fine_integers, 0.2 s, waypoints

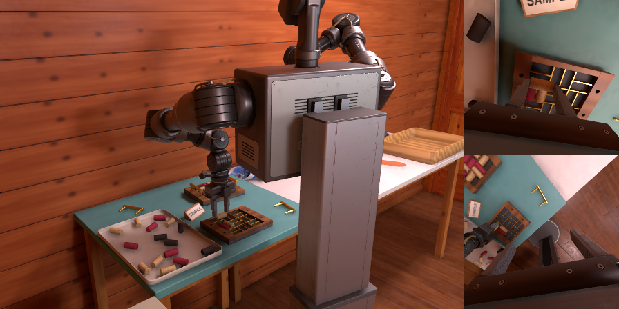R 380 -181 352, 0 0 -100, -27 -96 0, 110. L 444 92 65, 0 0 -100, 25 -97 0, 47. Base. Camera -851 641 766, 86 -40 -32, -43 -90 -1
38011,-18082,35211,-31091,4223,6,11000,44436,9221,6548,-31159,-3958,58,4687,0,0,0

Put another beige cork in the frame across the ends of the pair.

38009,-18074,35211,-31093,4224,5,11000,44240,9669,5334,-31157,-3961,62,3707,-1,0,3
